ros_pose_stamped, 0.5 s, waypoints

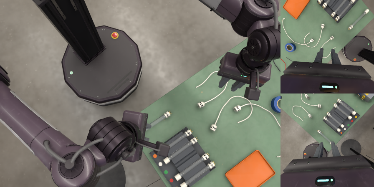R 501 -105 182, 20 29 -94, 61 -79 -11, 26. L 566 165 174, 13 -15 -98, -87 -49 -4, 26. Camera 486 -112 785, -12 12 -99, 68 73 0
right_pose: {position: {x: 0.5013, y: -0.1052, z: 0.1822}, orientation: {x: -0.934, y: -0.309, z: -0.142, w: 0.106}}
right_gripper: {position: 0.0264}
left_pose: {position: {x: 0.5660, y: 0.1653, z: 0.1739}, orientation: {x: 0.858, y: -0.504, z: 0.097, w: 0.031}}
left_gripper: {position: 0.0262}

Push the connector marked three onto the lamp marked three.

right_pose: {position: {x: 0.5152, y: -0.0381, z: 0.2026}, orientation: {x: -0.812, y: -0.521, z: -0.151, w: 0.214}}
left_pose: {position: {x: 0.6370, y: 0.2003, z: 0.1980}, orientation: {x: 0.672, y: -0.726, z: 0.139, w: 0.043}}
